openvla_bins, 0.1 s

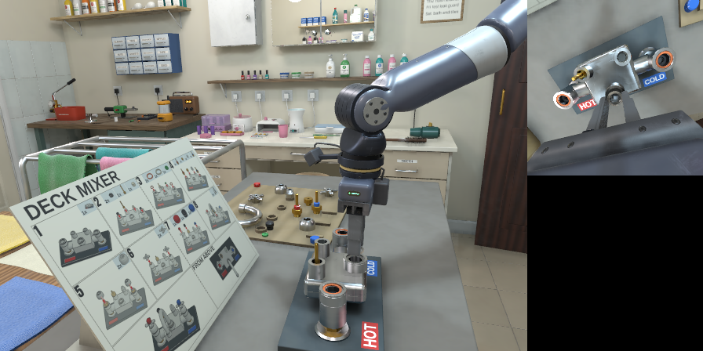R 153 112 657, 2 96 29, 35 -28 89, 26. Base. Camera 416, -4 -96 -28

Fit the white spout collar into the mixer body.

128 131 129 128 128 128 51 128 128 128
